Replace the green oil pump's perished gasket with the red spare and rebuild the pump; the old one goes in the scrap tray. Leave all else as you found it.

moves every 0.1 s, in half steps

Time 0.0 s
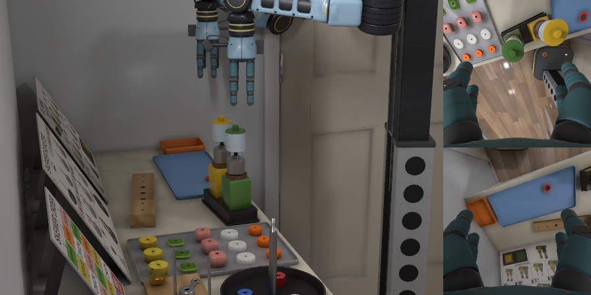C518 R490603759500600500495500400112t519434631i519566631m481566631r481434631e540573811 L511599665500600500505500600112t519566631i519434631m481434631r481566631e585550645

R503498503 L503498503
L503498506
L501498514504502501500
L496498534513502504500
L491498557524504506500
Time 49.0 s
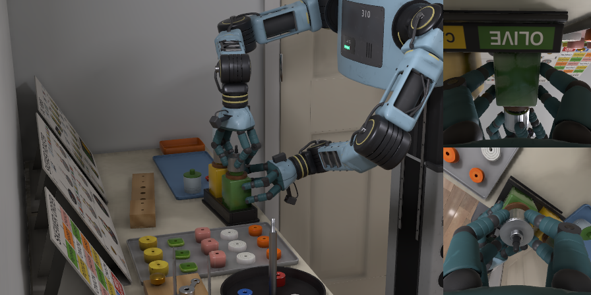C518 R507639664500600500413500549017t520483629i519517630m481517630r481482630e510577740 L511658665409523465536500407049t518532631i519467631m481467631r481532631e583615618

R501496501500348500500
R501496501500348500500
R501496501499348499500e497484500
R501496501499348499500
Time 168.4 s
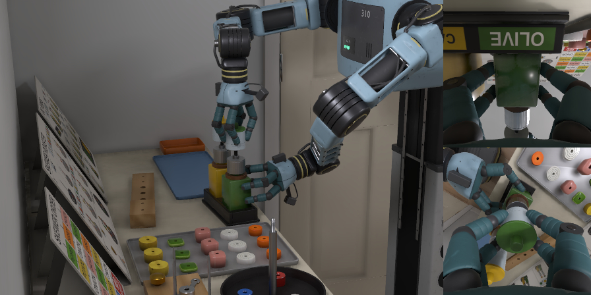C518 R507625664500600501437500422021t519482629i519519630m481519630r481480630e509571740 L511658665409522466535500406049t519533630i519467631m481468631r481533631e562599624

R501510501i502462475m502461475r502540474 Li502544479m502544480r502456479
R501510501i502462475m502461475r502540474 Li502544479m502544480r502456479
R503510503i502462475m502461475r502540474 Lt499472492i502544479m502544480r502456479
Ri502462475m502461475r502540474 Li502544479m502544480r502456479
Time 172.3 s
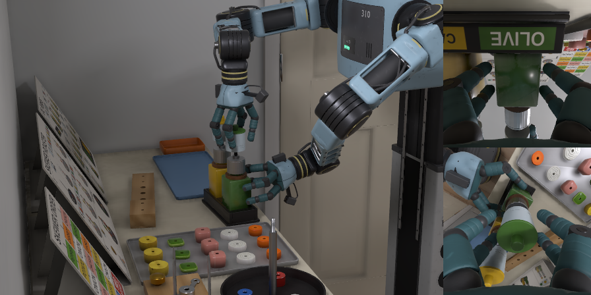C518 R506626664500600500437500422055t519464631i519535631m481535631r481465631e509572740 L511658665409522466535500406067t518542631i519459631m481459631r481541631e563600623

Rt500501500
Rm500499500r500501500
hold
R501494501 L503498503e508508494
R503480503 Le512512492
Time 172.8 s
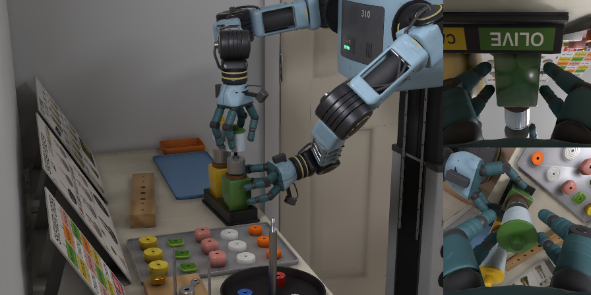C518 R506625664500600500437500422054t519465631i519535631m481535631r481465631e509572740 L511658665409522466535500406067t519542631i519459631m481459631r481541631e563600623

R504464501 L506498503
R503444500 L517496505e521520489
R503428503 L530494512e528526488
R504414504 L545488517e535534486
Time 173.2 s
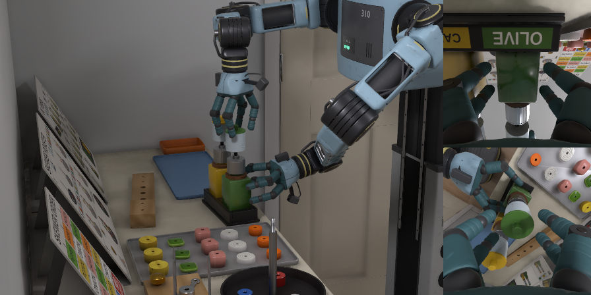C518 R507617664500600500437500422054t519465631i519535631m481535631r481465631e509569740 L513657666409523466535499406067t519542631i519459631m481459631r481541631e566603622

R510406510 L556486519e538536489
R526416524 L563484523e539538493
R544432541500500500500 L567482524e542538496
R559452554 L569482526e544538500
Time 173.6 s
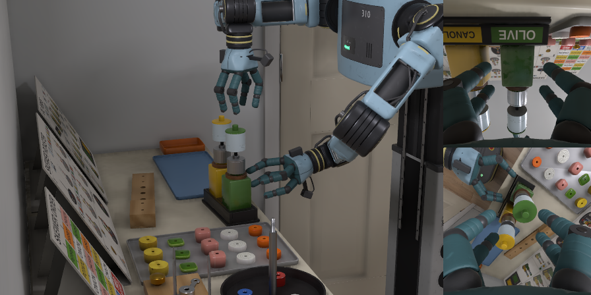C518 R510605667500600500437499422054t519465631i519535631m481535631r481465631e508563742 L522655670409523466535500406067t519542631i519459631m481459631r481541631e572608620

R566466561 L567482524e544538500
R560478559 L559486522e540534501
R551486548e496488537 L549488518e533528503
R534492531e498486523 L532492510
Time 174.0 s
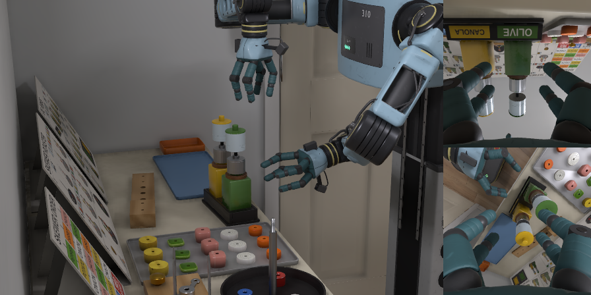C518 R519601676499600499437499422054t519465631i519535631m481535631r481465631e507562749 L531653673409523466535500406067t519542631i519459631m481459631r481541631e578614620

hold
L509498503
hold
hold
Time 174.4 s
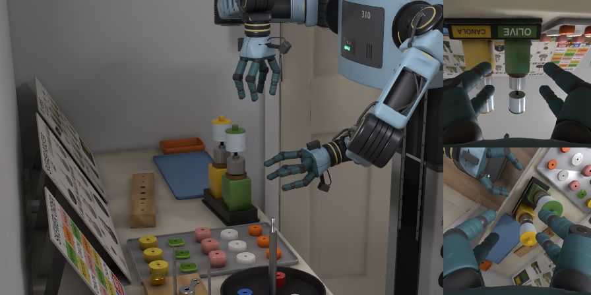C518 R520601677500600500437500422054t519465631i519535631m481535631r481465631e507560751 L532652673409523466535500406067t519542631i519459631m481459631r481541631e580615621

hold
hold
hold
hold
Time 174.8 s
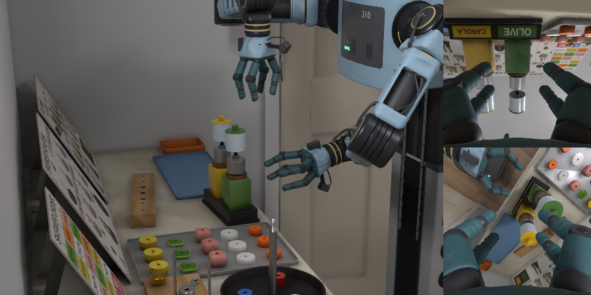C518 R520601677500600500437500422054t519465631i519535631m481535631r481465631e507560751 L532652673409522466535500406067t519542631i519459631m481459631r481541631e580615621

hold
hold
hold
hold
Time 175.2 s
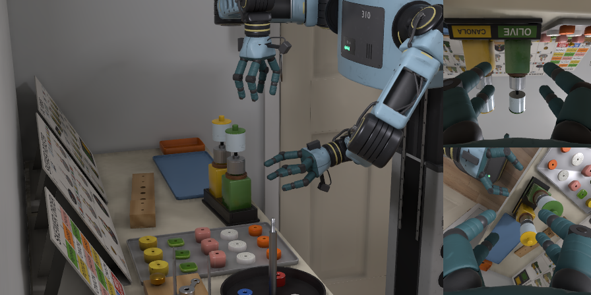C518 R520601677500600500437500422054t519465631i519535631m481535631r481465631e507560751 L532652673409522466535500406067t519542631i519459631m481459631r481541631e580615621

done
